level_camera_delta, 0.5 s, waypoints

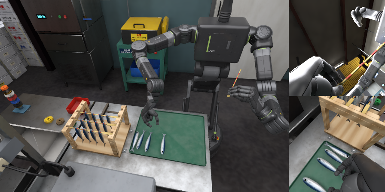R 2 746 570, 40 82 -41, -89 46 5, 16, tips 15 25 124, 15 69 126, 6 43 74, -10 40 66, -21 39 59. L 378 544 588, -79 18 59, 3 97 -25, 0, tips 15 -39 124, 22 -53 125, 4 -51 125, -13 -48 121, -27 -49 109. Base. Camera 876, -4 68 73, 100 7 0

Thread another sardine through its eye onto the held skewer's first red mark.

R466573479505524550501t500500500i499500500m500500499r500500499l500500500 L500500507504497498501t499484494i499509496m500504498r501504498l500500500
